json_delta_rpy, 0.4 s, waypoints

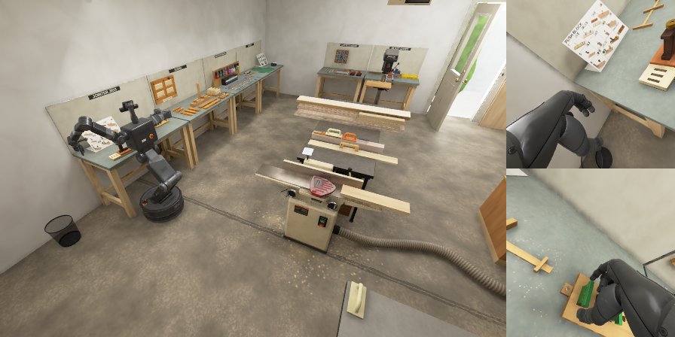R 503 -622 901, 0 0 -100, 100 -6 0, 40, tips 15 9 125, 15 85 126, 6 43 75, -10 40 66, -22 39 60. L 344 430 1066, 0 0 -100, -87 49 0, 48, tips 15 -15 124, 24 -78 125, 6 -78 125, -10 -40 66, -21 -39 60. Base. Camera -2044 1401 2289, 36 -72 -59, -90 -44 -1

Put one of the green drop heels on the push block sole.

{"right": {"position": {"x": 0.2, "y": -0.1, "z": 0.3}, "grip": 0.32, "thumb": {"thumb_x": 0.0, "thumb_y": 5.5, "thumb_z": 0.0}, "index": {"index_x": 0.0, "index_y": -7.8, "index_z": 0.0}, "middle": {"middle_x": 0.0, "middle_y": 0.5, "middle_z": -0.1}, "ring": {"ring_x": -0.5, "ring_y": 0.0, "ring_z": -0.1}, "little": {"little_x": 0.3, "little_y": 0.8, "little_z": 0.5}}, "left": {"position": {"x": 0.1, "y": 0.0, "z": -0.1}, "thumb": {"thumb_x": 0.0, "thumb_y": -0.1, "thumb_z": 0.0}, "index": {"index_x": 0.0, "index_y": -0.1, "index_z": 0.0}, "middle": {"middle_x": 0.0, "middle_y": -0.3, "middle_z": 0.0}, "ring": {"ring_x": -0.1, "ring_y": 0.4, "ring_z": -0.7}, "little": {"little_x": -0.1, "little_y": 0.1, "little_z": -0.3}}, "base": {"forward": -0.1, "left": 0.0, "turn_left": 0.0}}
